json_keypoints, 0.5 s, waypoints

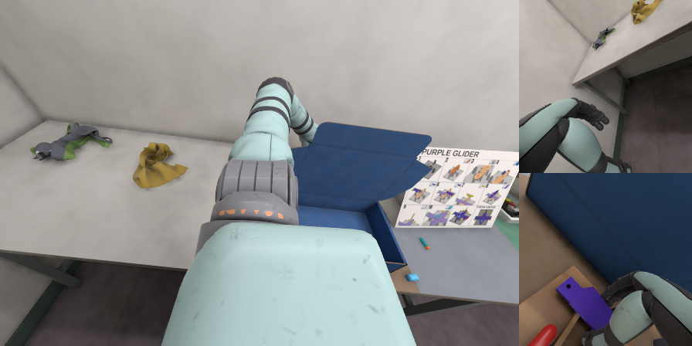R -156 -584 824, 0 2 -100, 0 100 2, 48, tips 13 8 105, 18 69 105, 3 68 106. L 430 168 932, 0 1 -100, -70 71 1, 58, tips 12 -4 104, 18 -75 106, 3 -75 106. Base. Head -86 46. Camera 52 -82 1388, -3 -69 -72, -99 -7 11
{"right": {"points": [-156.1, -586.0, 943.8, -156.5, -617.9, 823.2, -156.4, -549.7, 824.5], "thumb": [12.5, 7.6, 104.9], "index": [17.6, 68.6, 105.3], "middle": [3.4, 68.2, 105.6]}, "left": {"points": [430.4, 166.7, 1051.8, 402.6, 195.4, 932.0, 457.7, 139.6, 931.5], "thumb": [12.4, -3.6, 104.4], "index": [17.6, -74.6, 105.7], "middle": [3.5, -74.7, 105.6]}, "base": [0.0, 0.0, 0.000], "head": [-1.500, 0.804]}

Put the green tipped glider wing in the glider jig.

{"right": {"points": [-156.1, -586.0, 943.9, -156.5, -612.9, 823.4, -156.4, -554.8, 824.4], "thumb": [12.6, 10.1, 104.9], "index": [17.6, 61.6, 105.3], "middle": [3.4, 60.0, 105.7]}, "left": {"points": [430.5, 166.8, 1052.0, 402.6, 195.5, 932.2, 457.7, 139.8, 931.7], "thumb": [12.7, -3.4, 104.4], "index": [17.6, -75.0, 105.6], "middle": [3.5, -74.5, 105.5]}, "base": [-0.1, 0.0, 0.000]}
